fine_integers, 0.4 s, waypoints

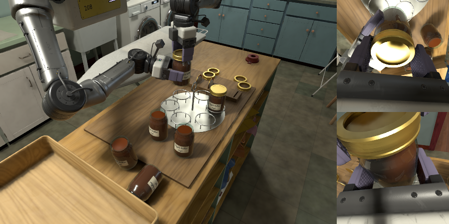R 439 29 229, 90 41 -16, 42 -91 0, 71. L 440 30 303, 0 0 -100, 85 -52 0, 69. Base. Camera 837 -653 658, -43 65 -62, 83 56 0
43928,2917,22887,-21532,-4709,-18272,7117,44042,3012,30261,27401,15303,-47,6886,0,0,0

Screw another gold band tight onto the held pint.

43971,2955,23187,-21472,-4748,-18340,5888,44079,3035,29945,31256,2615,-56,5632,-2,-3,0
